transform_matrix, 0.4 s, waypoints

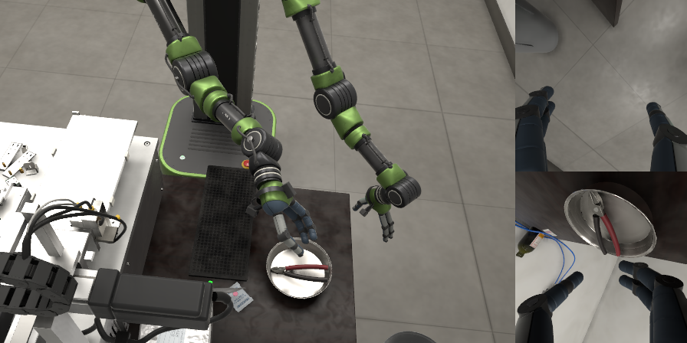R 824 295 854, 59 61 -52, -80 36 -49, 50, tips 0 -34 145, 12 33 146, -12 33 146. L 486 576 441, 8 7 -99, -75 -65 -11, 126, tips 0 75 145, 12 -74 147, -12 -74 147. Camera 1324 181 1740, -61 0 -79, -8 99 6
right matrix: 0.109 -0.798 0.593 0.824 -0.705 0.358 0.612 0.295 -0.701 -0.485 -0.523 0.854; gripper: 0.050; thumb: 0.000 -0.034 0.145; index: 0.012 0.033 0.146; middle: -0.012 0.033 0.146
left matrix: 0.658 -0.748 0.081 0.486 -0.753 -0.655 0.068 0.576 0.002 -0.106 -0.994 0.441; gripper: 0.126; thumb: 0.000 0.075 0.145; index: 0.012 -0.074 0.147; middle: -0.012 -0.074 0.147

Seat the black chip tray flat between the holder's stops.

right matrix: -0.125 -0.809 0.574 0.747 -0.380 0.574 0.725 0.308 -0.916 -0.128 -0.379 0.896; gripper: 0.074; thumb: 0.000 -0.046 0.145; index: 0.012 0.045 0.146; middle: -0.012 0.045 0.146
left matrix: 0.658 -0.748 0.081 0.486 -0.753 -0.655 0.068 0.576 0.003 -0.106 -0.994 0.441
